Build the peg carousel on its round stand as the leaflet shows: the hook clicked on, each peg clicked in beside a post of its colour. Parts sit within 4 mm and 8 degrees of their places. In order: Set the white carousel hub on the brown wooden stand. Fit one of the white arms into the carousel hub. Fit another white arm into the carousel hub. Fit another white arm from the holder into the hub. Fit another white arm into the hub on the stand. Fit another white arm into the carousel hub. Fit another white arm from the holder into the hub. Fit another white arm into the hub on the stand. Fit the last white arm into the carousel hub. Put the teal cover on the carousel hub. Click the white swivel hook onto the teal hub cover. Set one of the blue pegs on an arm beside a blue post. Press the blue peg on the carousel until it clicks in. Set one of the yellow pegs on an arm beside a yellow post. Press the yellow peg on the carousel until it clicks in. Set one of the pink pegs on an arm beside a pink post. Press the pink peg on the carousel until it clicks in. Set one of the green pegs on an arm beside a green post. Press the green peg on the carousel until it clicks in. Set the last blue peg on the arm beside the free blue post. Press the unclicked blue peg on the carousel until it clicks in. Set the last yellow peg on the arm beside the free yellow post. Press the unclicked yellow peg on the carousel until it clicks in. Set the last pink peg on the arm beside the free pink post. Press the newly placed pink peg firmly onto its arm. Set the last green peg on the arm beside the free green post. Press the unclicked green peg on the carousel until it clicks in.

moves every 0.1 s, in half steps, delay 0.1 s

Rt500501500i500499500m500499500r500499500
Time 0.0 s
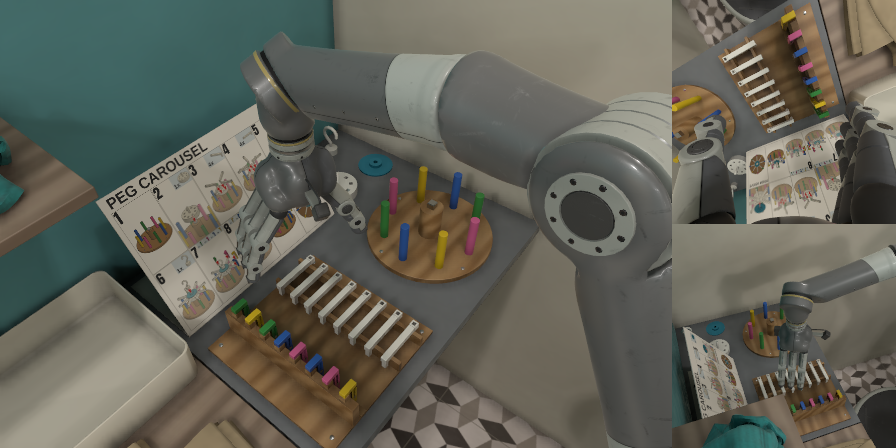C545 R483647390500600500407500463152t500408676i530590678m500590678r470590678e550559319

R494500490500498500500t500509500i500491500m500491500r500491500
R483498474500494500500t500512500i500488500m500488500r500488500
R467496453500488500500t500511499i500489499m500489499r500489499
R453494433500484500500t500508499i500490499m500490499r500490499
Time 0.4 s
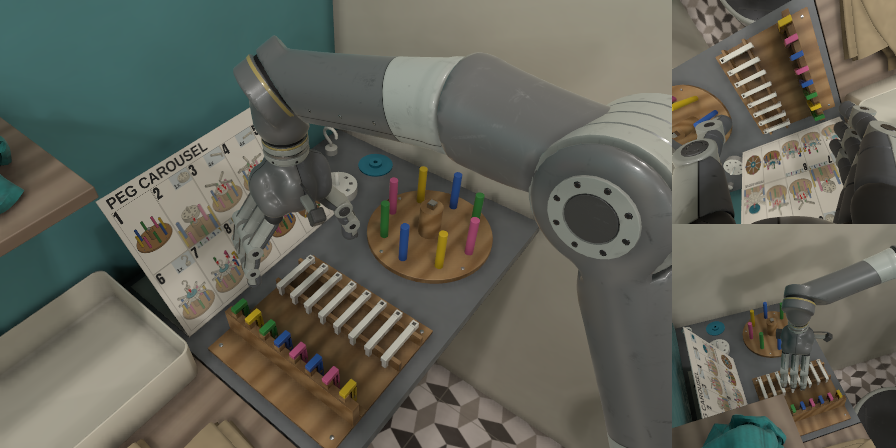C545 R481647386500600500408500460138t500418677i530579679m500579679r470579679e549558318

R447492420500482500500t500507500i500489500m500489500r500489500
R442492413500480500500t500506500i500489500m500489500r500489500
R442494413500480500500t500507500i500495500m500495500r500495500
R439494414500480500500t500508499i500496500m500496500r500496500
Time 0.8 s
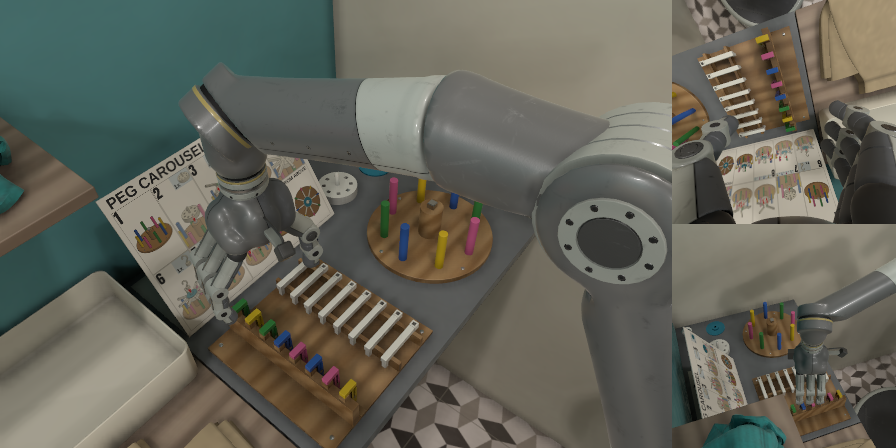C545 R469645369500600500415500447117t500426676i530566678m500566678r470566678e548557313

R440492412500480500500t500499500i500499500m500499500r500499500
R440492412500480500500t500506501i500493500m500493500r500493500
R442492413499480502500t500502500i500499500m500499500r500499500
R442494413497480501500t500509500i500496500m500496500r500496500
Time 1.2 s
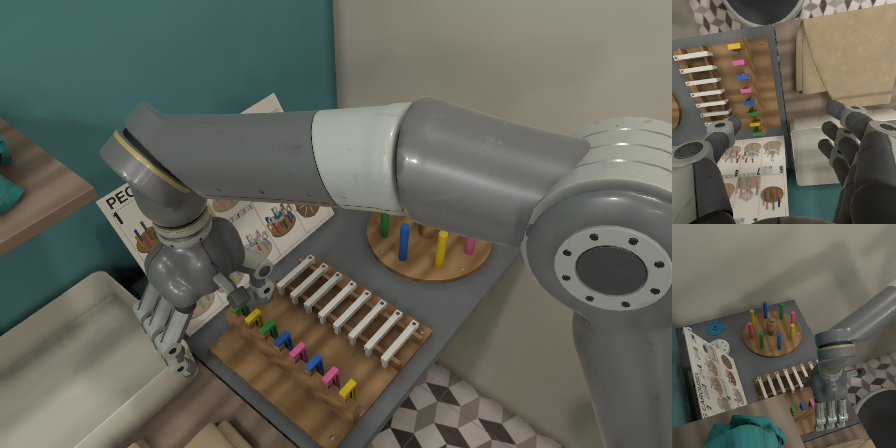C545 R455644349500600501424501435108t500430677i530562678m500562678r470562678e544557309

R443496416498480499500t500502499i500502500m500502500r500502500
R444498421500480500500
R461508440499484502500
R482524471499490502500
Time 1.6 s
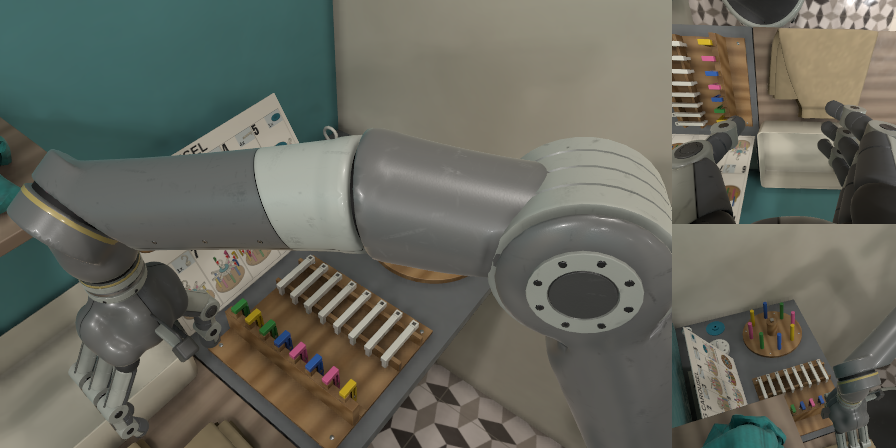C545 R443643331500600500435501424106t500434676i530563678m500563678r470563678e538559306

R495526493499494502500
hold
hold
R502498501500500500500
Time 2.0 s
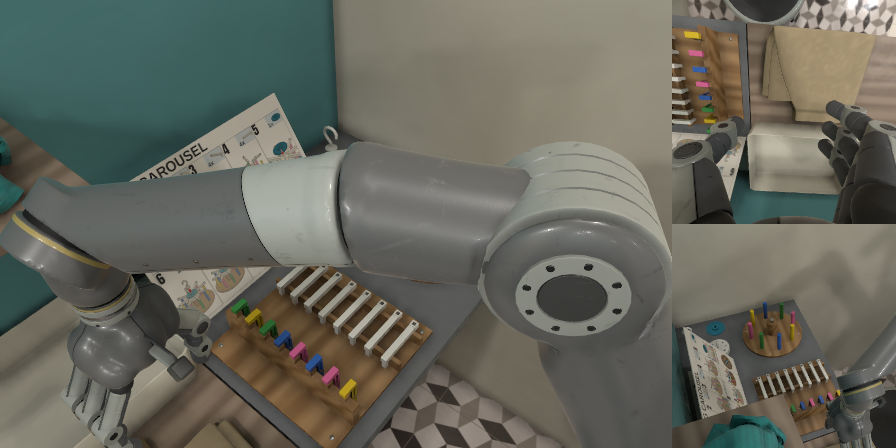C545 R441647329500600500438500422106t500434676i530563678m500563678r470563678e536559306

hold
hold
B500500496
B500500487
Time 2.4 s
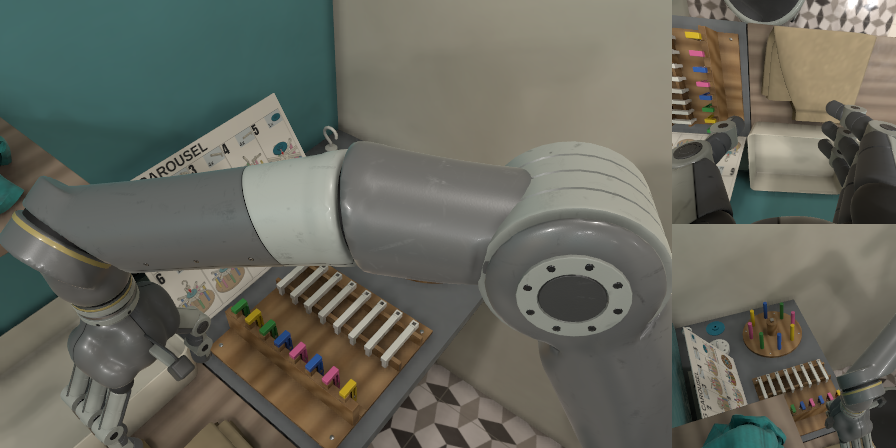C545 R442647329500600500438500422106t500434676i530563678m500563678r470563678e536559306

B500500473
R501500503 B500500460
R502500504 B500500449
B500500440
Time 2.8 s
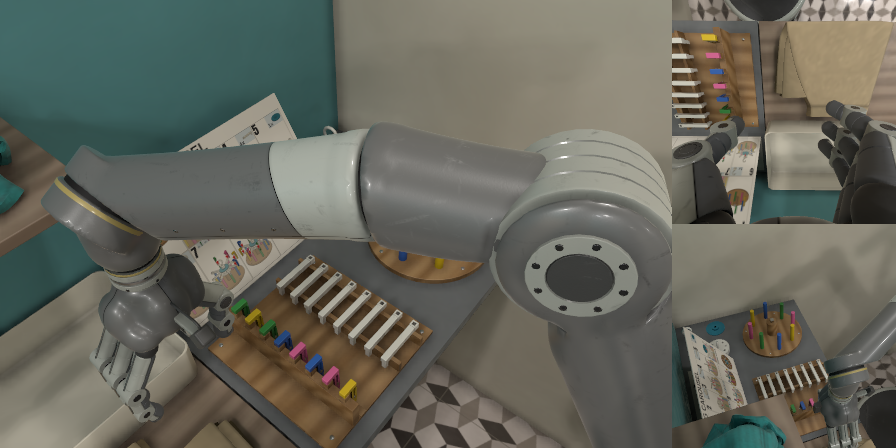C545 R448647342500600500431500428106t500434676i530563678m500563678r470563678e539560310

B500500433
R502500501 B500500428
R502500501 B500500426
B500500426
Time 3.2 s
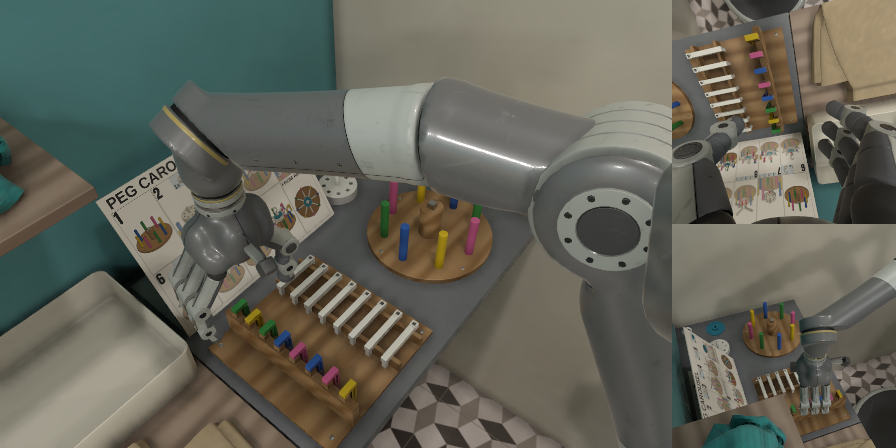C545 R467647369500600500417500444106t500434676i530563678m500563678r470563678e548559318

B500500429
B500500434
B500500441
B500500451
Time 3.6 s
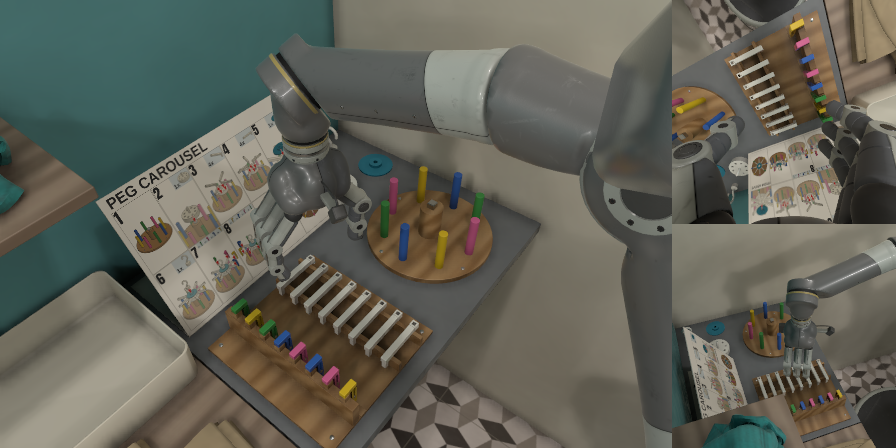C545 R491647391500600500407500463106t500434676i530563678m500563678r470563678e560559324

R498500499 B500500463
B500500475
R497500498 B500500488
B504500497
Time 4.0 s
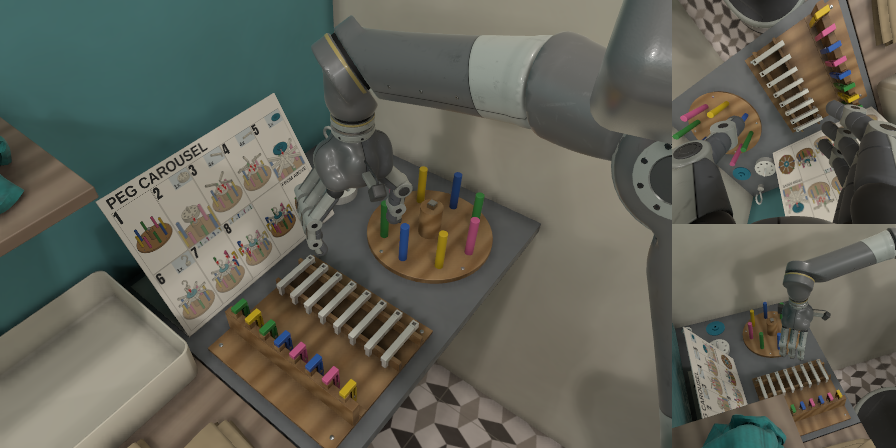C545 R504647400500600500404500472106t500434676i530563678m500563678r470563678e567560326

B515500501
B528500501
B540500501
R501500503 B549500501
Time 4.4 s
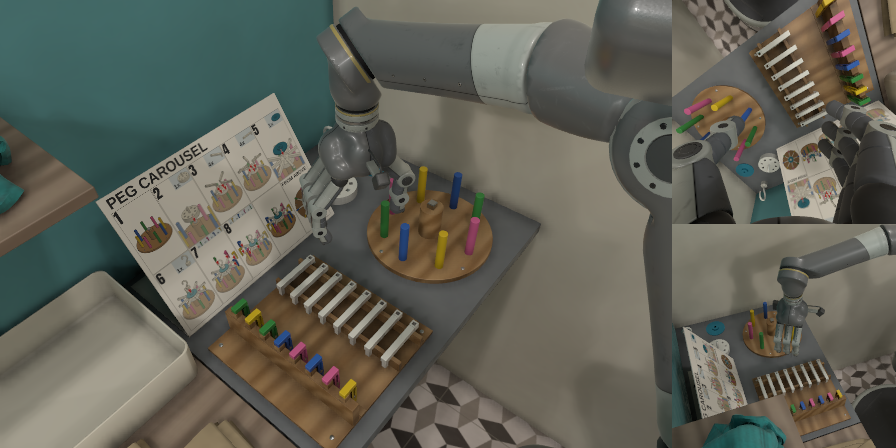C545 R506647408500600500404500472106t500434676i530563678m500563678r470563678e569559332

B556500501
R500500500 B560500501
B561500502
B560500502
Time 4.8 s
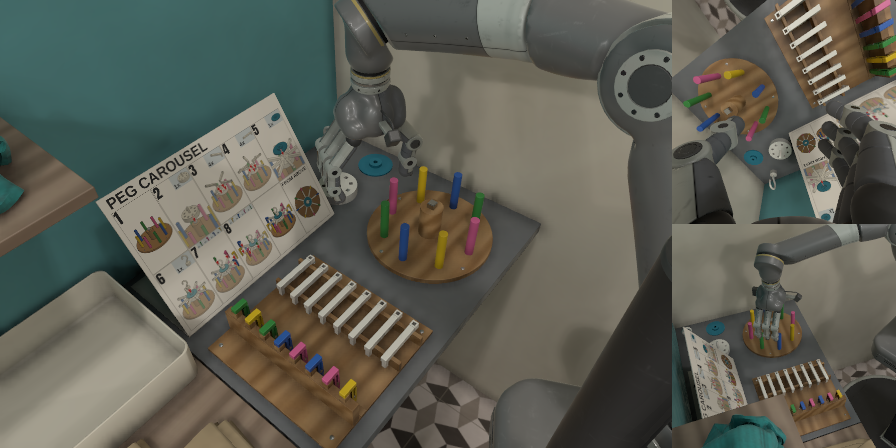C545 R511647432500600500404500472106t500434676i530563678m500563678r470563678e574559355

B555500501
B547500501
B536500501
B525500500
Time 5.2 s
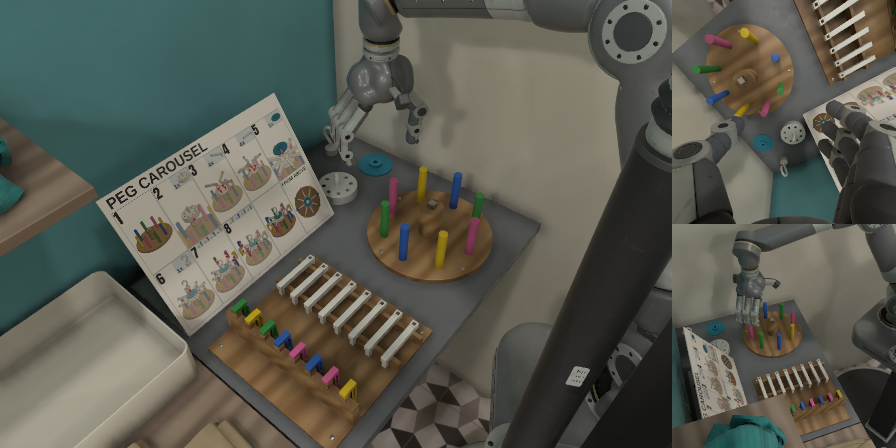C545 R516647454500600500404500472106t500434676i530563678m500563678r470563678e580560379

B512500500
hold
hold
hold
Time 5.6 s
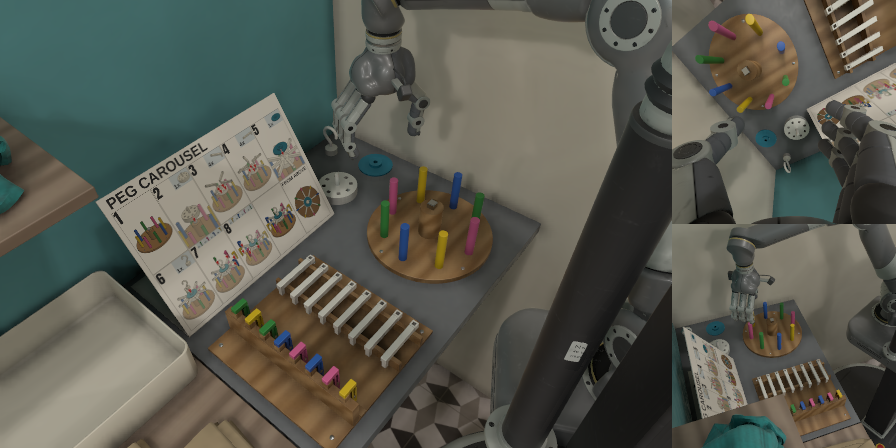C545 R517647458500600500404500472106t500434676i530563678m500563678r470563678e581560385

hold
R491498511500520500500
R482494522500542500500
R471494538500566500500
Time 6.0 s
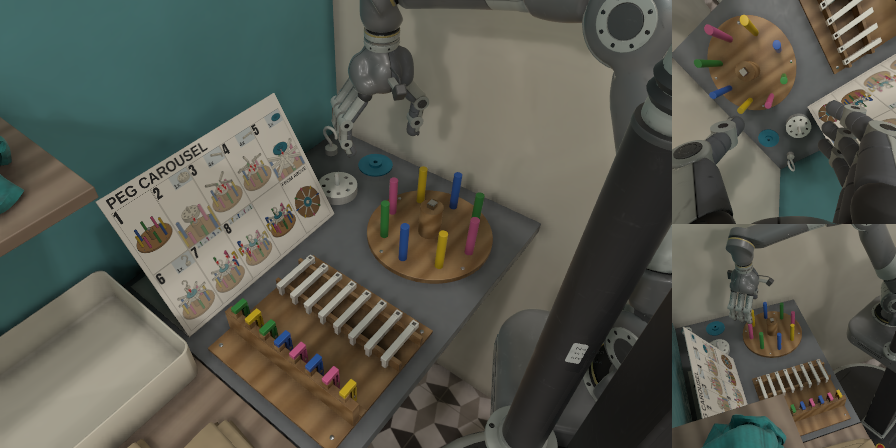C545 R516646460500600500402500482106t500434676i530563678m500563678r470563678e580560386

R464492551500586500500
R452492562500592500500
R446492573500588500500
R447502571502562501500
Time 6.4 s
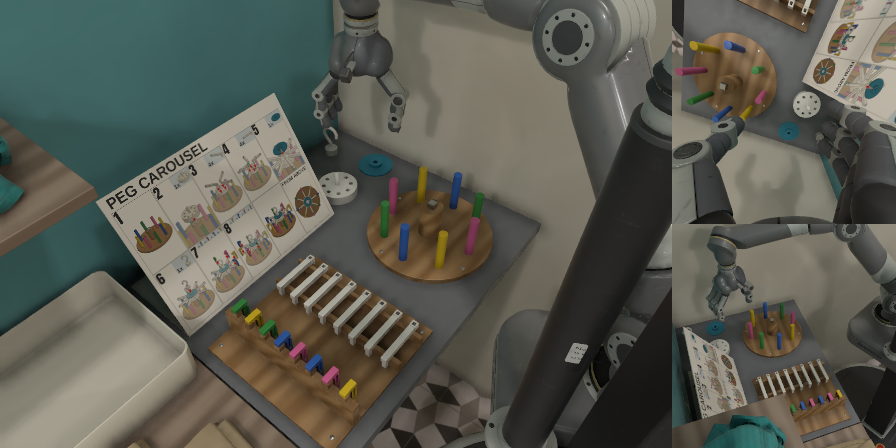C545 R507645472500600499410501544106t500434676i530563678m500563678r470563678e571568394

R454510563502530501500
R458516556502512501500
R466550547502506501500
R475590534
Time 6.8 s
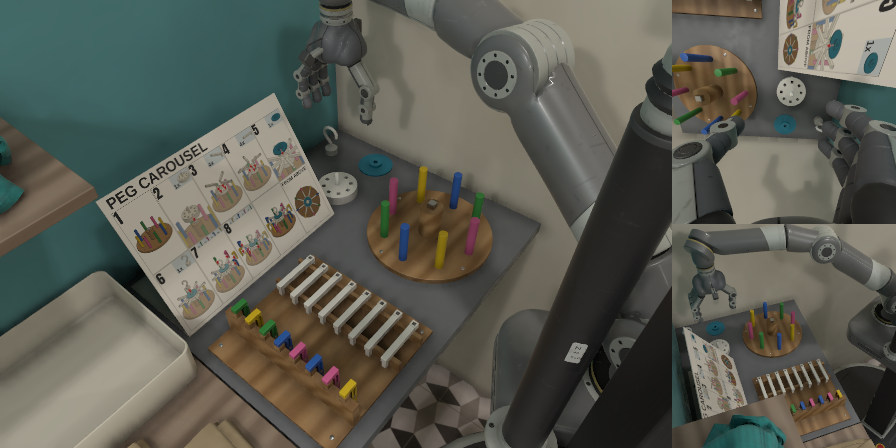C545 R496648485500600500424500565107t500434676i530564678m500564678r470564678e558585407

R488610521
R497614510
R502612501
R501606498
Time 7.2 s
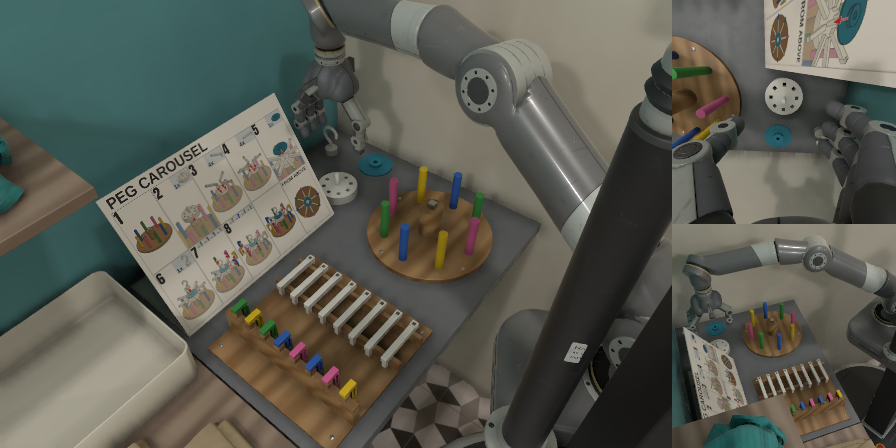C545 R494672489501600500424501565107t500434676i530564678m500564678r470564678e555594412

R501584498
R500558500
R501528498
R503510499
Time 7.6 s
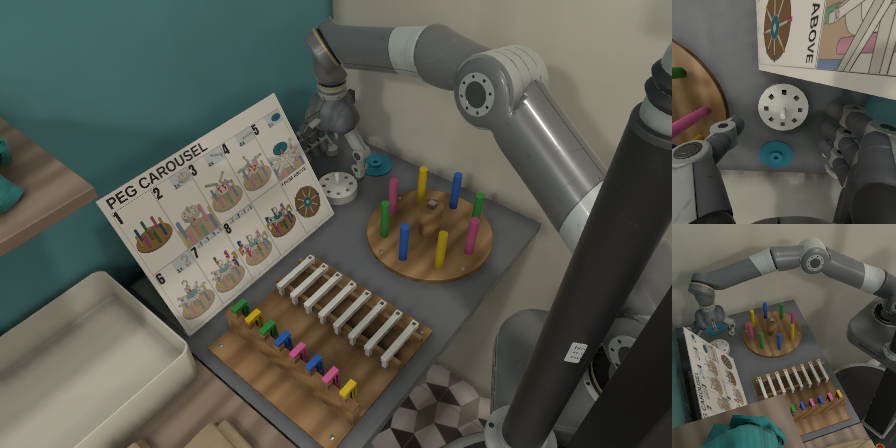C545 R494688489500600500424500565107t500434676i530564678m500564678r470564678e555598414

R502498501
hold
hold
hold
R500516500
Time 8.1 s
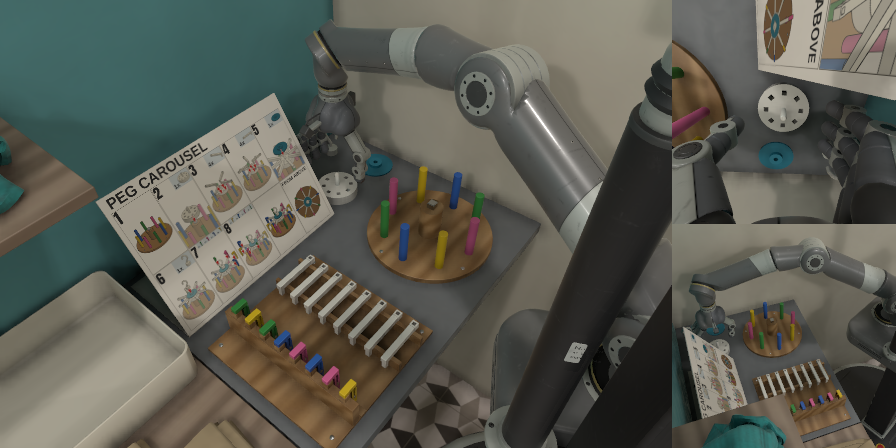C545 R494688489500600500424500565107t500434676i530564678m500564678r470564678e555598414

R500534500
R499548497
R499548497
R501540498
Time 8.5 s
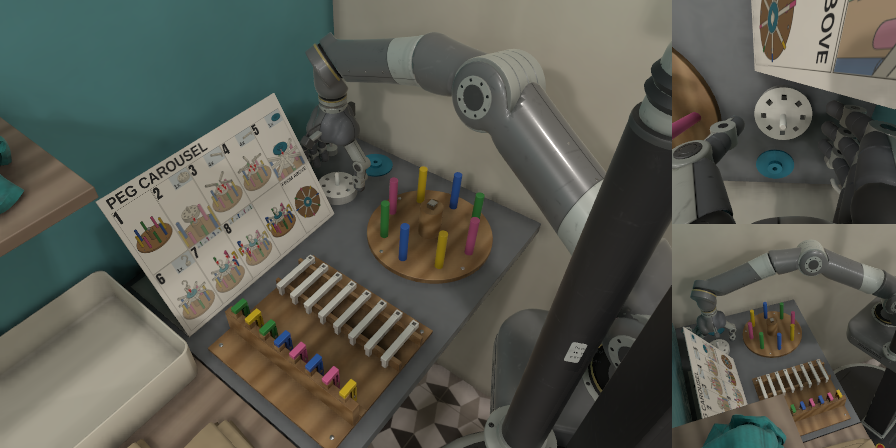C545 R494696488500600500424500565107t500434676i530564678m500564678r470564678e555600415

R500530500
R500526500
R500524500
R500514500
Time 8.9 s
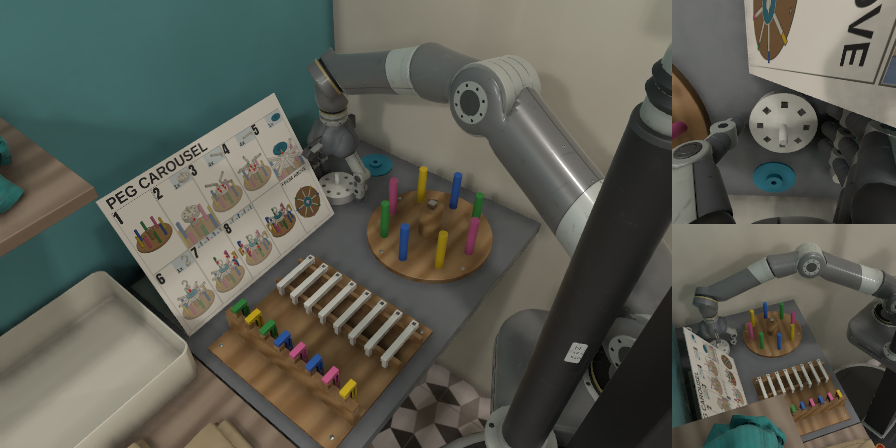C545 R494703488500600500424500565107t500434676i530564678m500564678r470564678e554603417

hold
hold
hold
R502500501t500510500i500489500m500489500r500489500
Ri500480500m500481500r500480500
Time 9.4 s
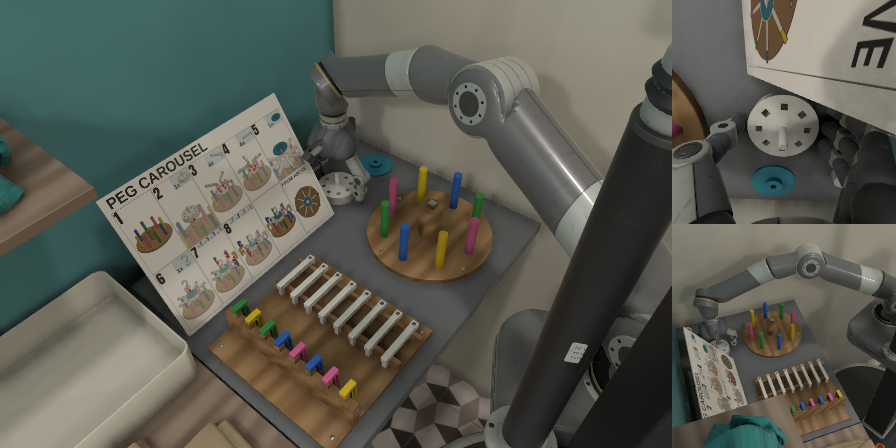C545 R494704489500600500424500564107t500434676i530564678m500564678r470564678e554603417

Ri500481500r500481500
Rt500505500i500484500m500487500r500484500
Rt500510499i500490500m500482499r500490500
Rt500516498i500486499m500482498r500492500
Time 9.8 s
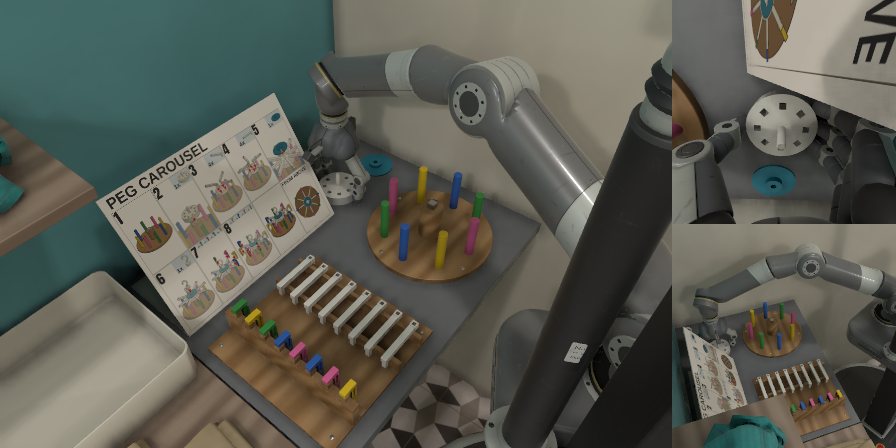C545 R494704489500600500424500565090t500439676i530544678m500552678r470543678e554603417

Rt500522497i500484498r500489499
Rt500527498i500483498r500486499
Rt500532498i500483497r500484498
Rt500531498i500481496r500483497
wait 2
R500480500
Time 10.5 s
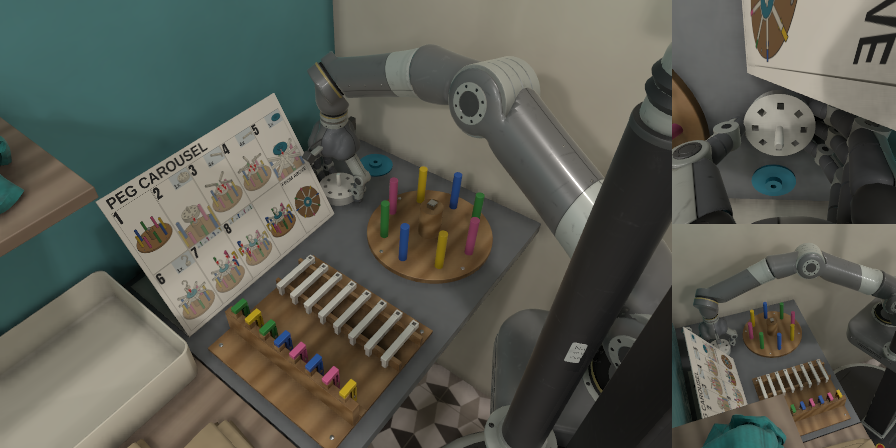C545 R494704489500600500424500564088t500438675i530540679m500549678r470539679e554603417

R500454500
R500424500
R504406498
R513398489
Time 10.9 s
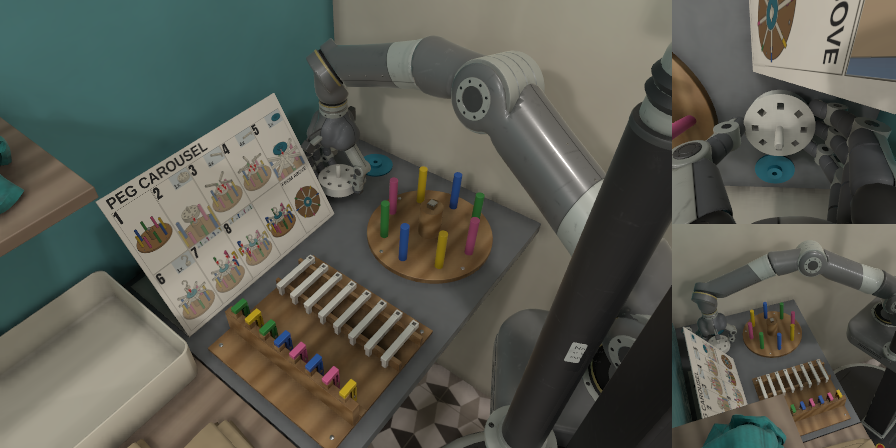C545 R494695489500600500424500564088t500438675i530540679m500549678r470539679e555600415

R526400478
R549418464
R570442448
R582468439
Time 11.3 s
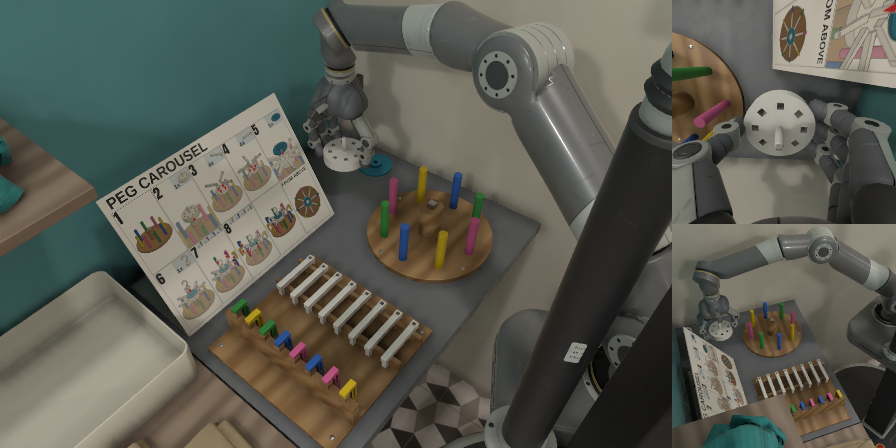C545 R500675484500600501423499564088t500438675i530540679m500549678r470539679e561585408

R587488435
R589498434
R589498434
R589498434
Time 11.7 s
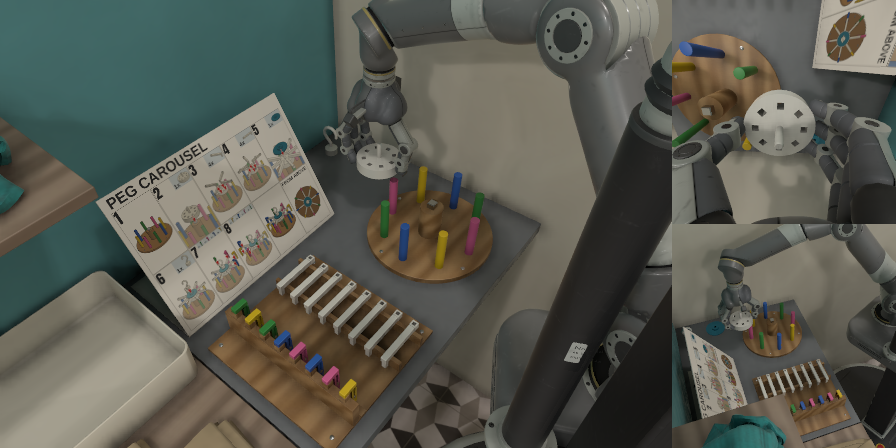C545 R519671470499600501423499564088t500438675i530540679m500549678r470539679e575567395

R587500435
R583506437
R573512446
R544526468
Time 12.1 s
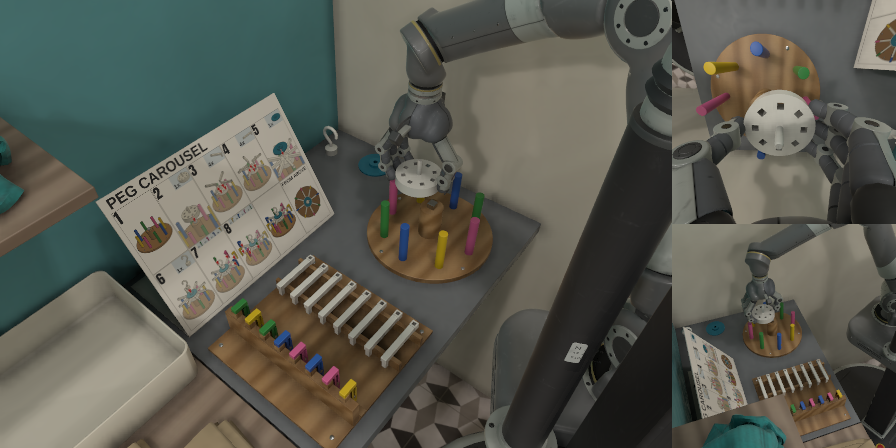C545 R538671456499600501424499564088t500438675i530540679m500549678r470539679e586557381

R515534490
R500526500
hold
hold
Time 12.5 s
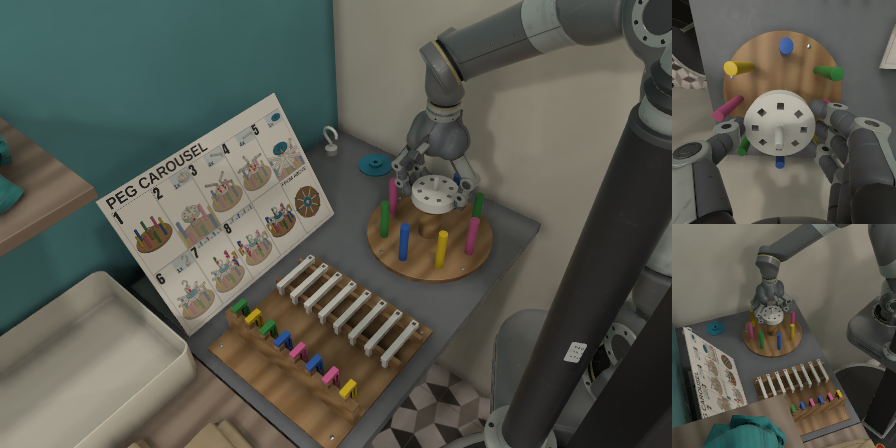C545 R543677452500600500424500564088t500438675i530540679m500549678r470539679e587556379

hold
hold
hold
hold
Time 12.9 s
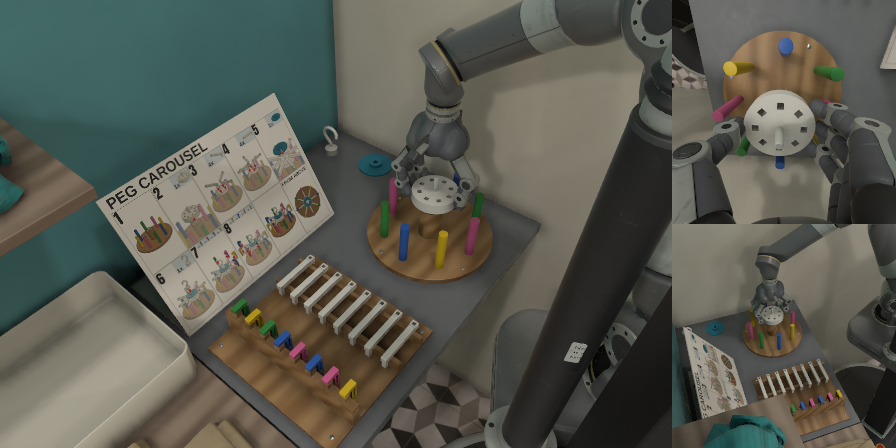C545 R543677451500600500424500564088t500438675i530540679m500549678r470539679e587556379

R499502502
R499506502
R499510502
R499510502
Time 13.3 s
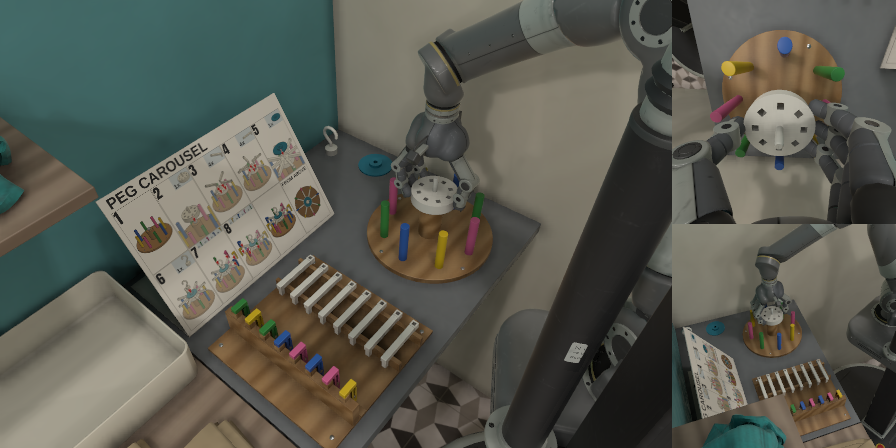C545 R543678452500600500424500564088t500438675i530540679m500549678r470539679e587556380

R499510502502500501500
R499508502
R500508500
R500510500
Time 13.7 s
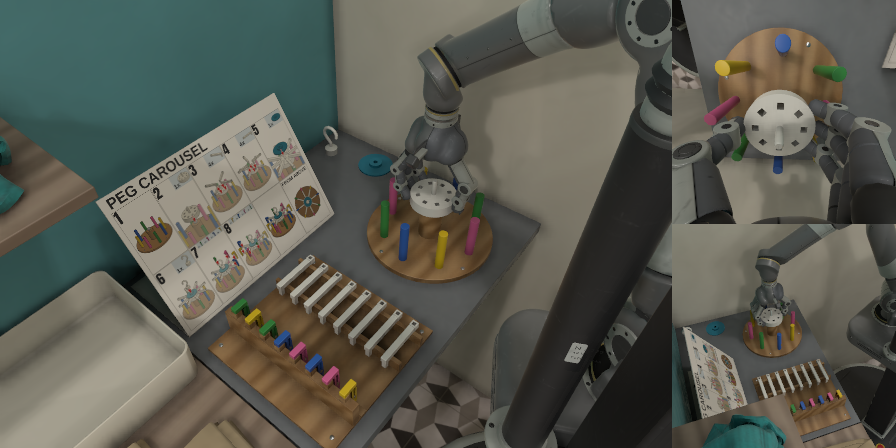C545 R543680452500600501424499564088t500438675i530540679m500549678r470539679e587557381

R500510500
R500510500
R500510500
R500510500
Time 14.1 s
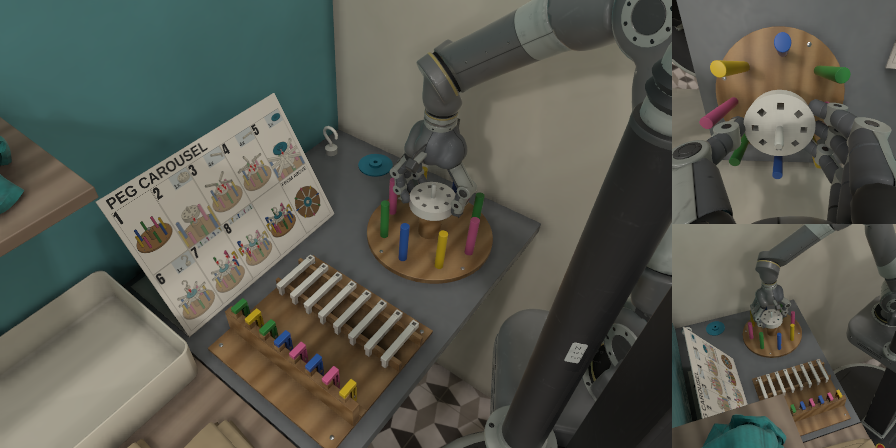C545 R543682452500600501424499564088t500438675i530540679m500549678r470539679e586557382

R500508500
hold
R500500500
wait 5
Rt500504501i500497500m500489499r500498500
R500498500t500501500i500499500m500497500r500499500
Rt500499500i500501500m500501500r500501500
R500496500t500499500i500502500m500503500r500502500
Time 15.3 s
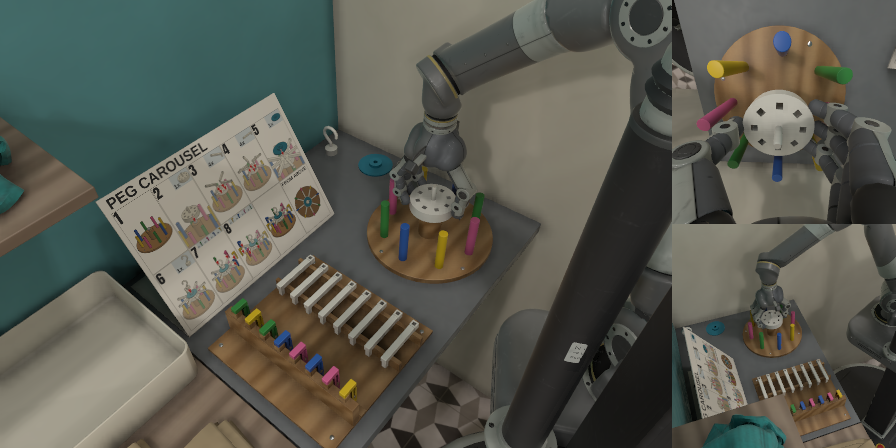C545 R543683452500600501424499564090t500435675i530540679m500549679r470539679e586557383

R500484500t500499500i500504500m500504500r500504500
R500466500t500497500i500505500m500505500r500506500
R501448498t500489500i500522499m500512500r500522499
R501440498i500523499m500513499r500524499
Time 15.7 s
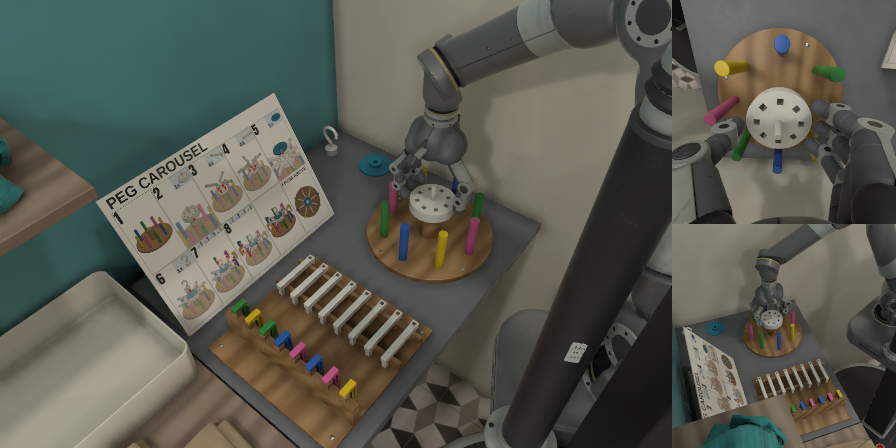C545 R543678452499600501424499565097t500433675i530546679m500554679r470544679e587556381

R500448500t500496501i500517499r500518499
R500464500t500502500
R500482500t500506501m500502500
hold
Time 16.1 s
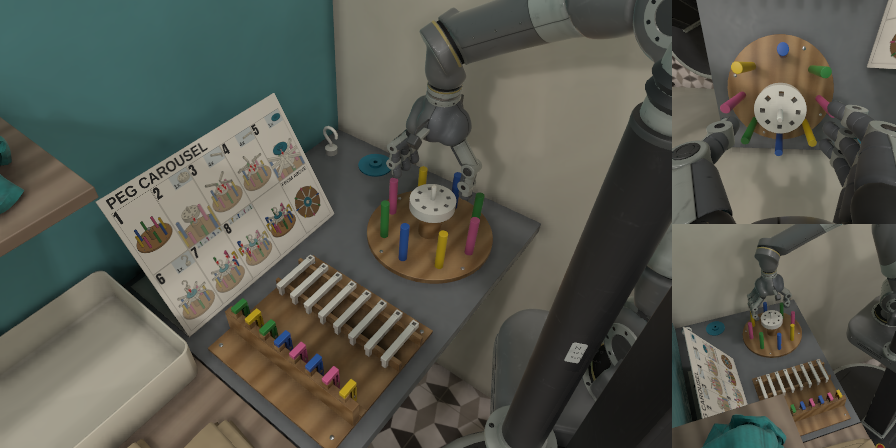C545 R543668452499600501424499564114t500428675i530566678m500565678r470566678e588554376

hold
hold
R489500496t500505500i500496500m500495500r500496500
R475498488t500512500i500488500m500488500r500488500
R463498483i500488500m500488500
